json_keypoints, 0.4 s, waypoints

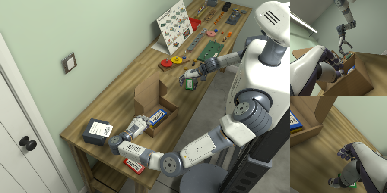R 349 -273 114, 0 0 -100, 100 -5 0, 70, tips 15 4 125, 21 89 125, 4 89 125, -13 90 122, -26 88 109. L 480 98 105, -20 -75 -63, 33 56 -76, 3, tips 15 -38 124, 21 -55 126, 4 -56 125, -12 -56 122, -28 -59 109. Base. Camera 241 815 1136, 23 -64 -73, -93 -36 2
{"right": {"points": [349.6, -273.1, 233.5, 304.4, -271.1, 113.6, 394.2, -275.6, 113.4], "thumb": [15.1, 4.4, 124.5], "index": [20.8, 89.1, 125.4], "middle": [4.1, 89.4, 125.3], "ring": [-12.5, 89.7, 121.8], "little": [-26.4, 88.5, 109.3]}, "left": {"points": [503.1, 187.5, 181.4, 483.4, 104.0, 96.6, 475.9, 91.1, 114.2], "thumb": [15.3, -37.6, 124.5], "index": [21.0, -55.5, 125.6], "middle": [3.9, -56.0, 125.4], "ring": [-12.4, -56.2, 121.9], "little": [-27.9, -58.7, 108.9]}, "base": [0.0, 0.0, 0.000]}

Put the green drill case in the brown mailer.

{"right": {"points": [355.1, -388.1, 220.6, 310.9, -399.5, 100.9, 397.8, -377.1, 100.3], "thumb": [15.2, 4.4, 124.5], "index": [20.8, 89.9, 125.4], "middle": [4.1, 89.2, 125.3], "ring": [-12.5, 90.6, 121.8], "little": [-27.2, 92.0, 107.9]}, "left": {"points": [503.0, 187.9, 181.3, 483.5, 104.6, 96.3, 475.7, 91.4, 114.3], "thumb": [15.4, -37.4, 124.6], "index": [21.0, -55.7, 125.7], "middle": [3.9, -56.2, 125.4], "ring": [-12.5, -56.1, 121.9], "little": [-27.8, -58.8, 109.2]}, "base": [0.1, 0.1, 0.000]}
